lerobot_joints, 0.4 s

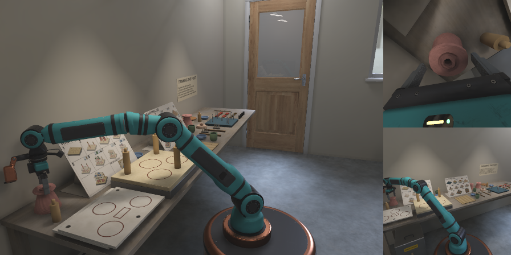R joints -14 37 56 0 86 -24, 987 223 106, 0 0 -100, -61 79 0, 110. Base. Camera 331 1277 648, 1 -96 -27, -100 0 -3
{"j1.pos": -13.6, "j2.pos": 37.5, "j3.pos": 56.0, "j4.pos": -0.2, "j5.pos": 86.0, "j6.pos": -23.8, "grip.pos": 100, "forward.pos": 0.0, "left.pos": 0.0, "turn_left.pos": 0.0}

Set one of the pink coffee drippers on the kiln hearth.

{"j1.pos": -13.6, "j2.pos": 37.4, "j3.pos": 58.3, "j4.pos": -0.2, "j5.pos": 83.8, "j6.pos": -23.8, "grip.pos": 100, "forward.pos": 0.0, "left.pos": 0.0, "turn_left.pos": 0.0}
